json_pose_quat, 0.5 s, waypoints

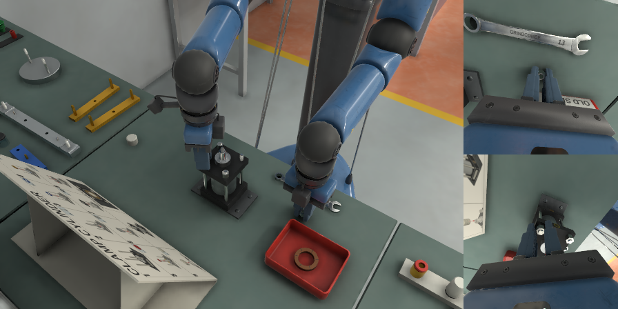R 574 10 980, 0 0 -100, -85 -53 0, 18. L 489 219 864, 0 0 -100, -1 100 0, 12. Base. Camera 977 389 1599, -54 -41 -74, -59 80 -1
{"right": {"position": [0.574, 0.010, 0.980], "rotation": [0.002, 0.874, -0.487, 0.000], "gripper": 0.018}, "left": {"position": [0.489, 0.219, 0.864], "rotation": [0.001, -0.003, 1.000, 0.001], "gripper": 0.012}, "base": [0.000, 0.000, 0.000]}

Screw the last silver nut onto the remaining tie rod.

{"right": {"rotation": [0.002, 0.876, -0.482, 0.000], "gripper": 0.000}, "left": {"gripper": 0.000}}
